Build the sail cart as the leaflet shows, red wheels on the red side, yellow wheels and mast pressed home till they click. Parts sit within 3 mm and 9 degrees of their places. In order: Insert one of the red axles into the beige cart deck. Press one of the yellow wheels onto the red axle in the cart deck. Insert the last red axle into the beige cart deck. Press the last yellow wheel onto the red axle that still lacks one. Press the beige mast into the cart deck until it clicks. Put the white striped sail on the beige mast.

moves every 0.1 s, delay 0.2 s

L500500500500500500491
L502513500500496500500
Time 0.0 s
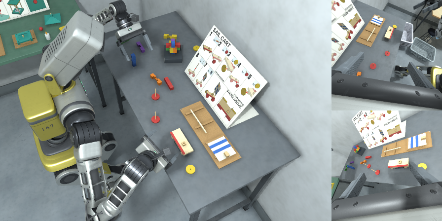C554 R501740387541552575568538437110e442771328 L473726488543566439420497440110e404737553

L504533501500491499484
L505545502500487498500
L506547502499486498491
L506548501499486498500
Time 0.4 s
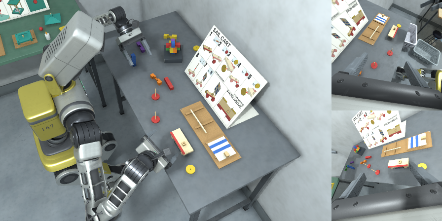C554 R501740387540552575568538437110e442771328 L474735489549566443426498433092e401740553

L506548501500486498491
L506548502500486498500
L506548502499486498492
L506547502499486498500
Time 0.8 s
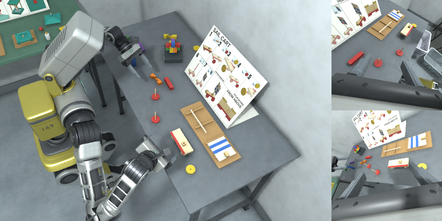C554 R501740387541552575568538437110e442771328 L476754489561564453439499420074e390750553

L506546502500486499500
L507541500500490499500
L509534498500495499500
L508523497
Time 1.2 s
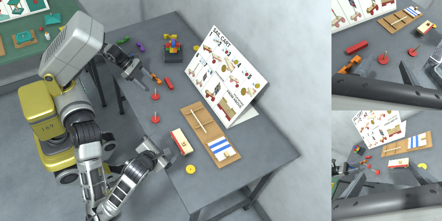C554 R501740387541552575568538437110e442771328 L479777490571562467459499409066e384760549

L504510499
hold
hold
hold
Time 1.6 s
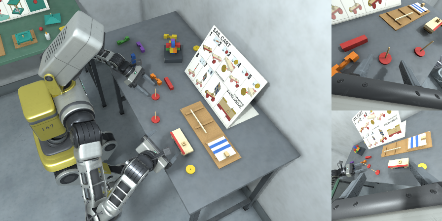C554 R501740387541552575568538437110e442771328 L482785489573561469461500408066e384766546

hold
L507507497
L513515494
L514517493
L511515495
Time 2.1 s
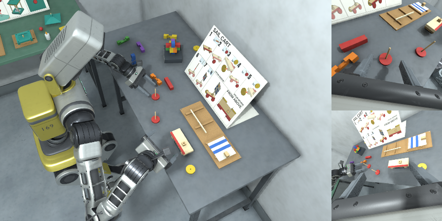C554 R501740387541552575568538437110e442771328 L483786489573561469461500408066e385767545

L508513496
L507510497
L504507499
hold
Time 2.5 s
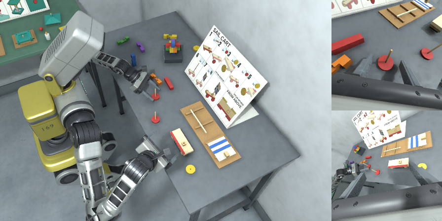C554 R501740387541552575568538437110e442771328 L489793486573562469461500408066e388771541

L500501500
L500500500501500500460
L500500500500500500460
L500500500500500500460
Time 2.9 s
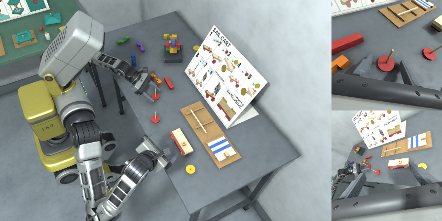C554 R501740387541552575568538437110e442771328 L489795486573562469461500408066e389772541

L500500500500500500490
L500500500500500500490
L501500500500500500490
hold
L500500500
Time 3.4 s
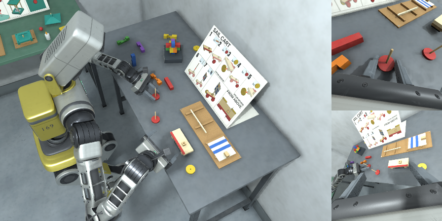C554 R501740387541552575568538437110e442771328 L489795486573562469461500408040e389772541

hold
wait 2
L500487501
L499474503
L496470511500499501500e503482513
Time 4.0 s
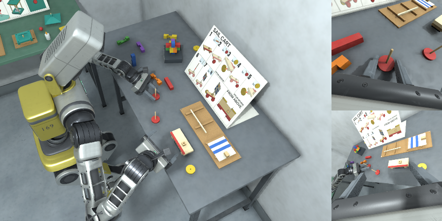C554 R501740387541552575568538437110e442771328 L489794486572562470461500408040e389772540

L493473522501498502500
L489477532501498504500
L487480538501498504500
L486481540502497504500
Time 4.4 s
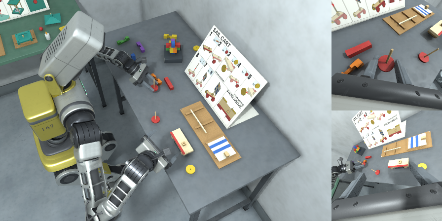C554 R501740387541552575568538437110e442771328 L488783491572563471463500407040e389765546

L486481540502497504500
L486481541502497504500
L487483539501497504500
L492489524
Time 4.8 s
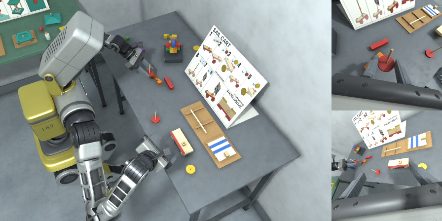C554 R501740387541552575568538437110e442771328 L481773510569568476467500406040e380754552

hold
hold
hold
hold
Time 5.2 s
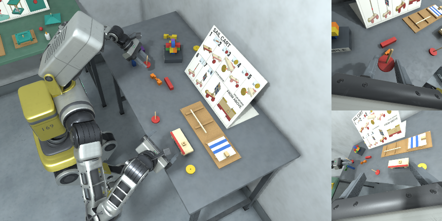C554 R501740387541552575568538437110e442771328 L478770519567570478469500405040e374748554

L500500500
B502500496
B507500485
B513500469
L501501499 B520499454
R500500499 B525499443
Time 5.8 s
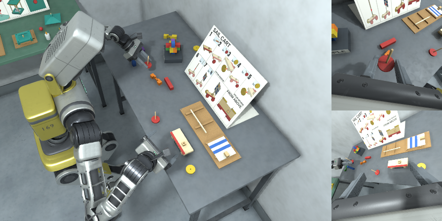C554 R501740386542552574566538436110e441771328 L480769518567570477467500406040e378748555

B528498436
L501500500 B530498432
B529498432
B527498437
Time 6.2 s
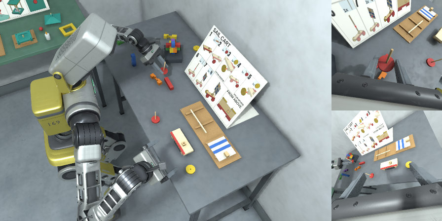C554 R502740372554552566555538426110e434771325 L503770506562570466452500412040e408748560

B523499446
B518499459
B511500474
L499499501 B504500489
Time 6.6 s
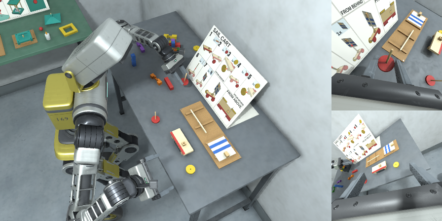C554 R501740357565552555540538417110e424771324 L527770488554571455436500423040e444748559

R500500501
hold
hold
hold
